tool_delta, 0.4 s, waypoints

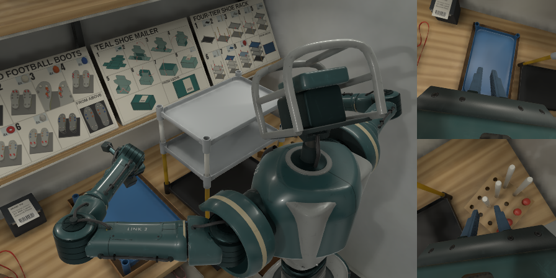R 332 949 1362, -22 85 49, 91 -1 42, 34. L -287 840 894, -34 84 42, 77 -1 63, 18. Base. Camera 1127, 0 60 80, 100 1 0

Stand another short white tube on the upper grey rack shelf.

R500500500 L429487609500500500500 B500500500
